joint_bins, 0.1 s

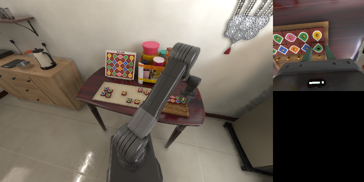R joints 48 59 69 0 52 -30, 407 -491 50, 0 0 -100, -32 -95 0, 43. Torso joints 470. Base. Camera -88 -12 733, 70 -8 -71, -11 -99 0

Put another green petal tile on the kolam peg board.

128 129 128 128 128 128 78 128 128 128 128
